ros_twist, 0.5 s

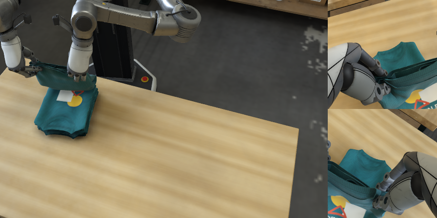R 576 -69 1025, -41 26 -87, 90 -1 -43, 2, tips 16 37 136, 26 54 136, 8 58 137, -11 46 129. L 576 71 1026, -42 -26 -87, -90 1 43, 0, tips 18 -46 133, 26 -61 136, 7 -60 137, -12 -55 129. Base. Camera 1370 457 1908, -60 -6 -80, -10 100 0

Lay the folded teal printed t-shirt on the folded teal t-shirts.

right_twist: {linear: {x: 0.039, y: 0.000, z: -0.031}, angular: {x: 0.01, y: 0.18, z: 0.00}}
right_gripper: {position: 0.000}
right_thumb: {thumb_x: 0.000, thumb_y: 0.000, thumb_z: 0.000}
right_index: {index_x: 0.000, index_y: 0.000, index_z: 0.000}
right_middle: {middle_x: 0.000, middle_y: 0.000, middle_z: 0.000}
right_ring: {ring_x: 0.000, ring_y: 0.000, ring_z: 0.000}
left_twist: {linear: {x: 0.040, y: -0.001, z: -0.033}, angular: {x: 0.00, y: 0.17, z: 0.01}}
left_gripper: {position: 0.000}
left_thumb: {thumb_x: 0.000, thumb_y: 0.000, thumb_z: 0.000}
left_index: {index_x: 0.000, index_y: 0.000, index_z: 0.000}
left_middle: {middle_x: 0.000, middle_y: 0.000, middle_z: 0.000}
left_ring: {ring_x: 0.000, ring_y: 0.000, ring_z: 0.000}
cmd_vel: {linear: {x: 0.000, y: 0.000}, angular: {z: 0.000}}
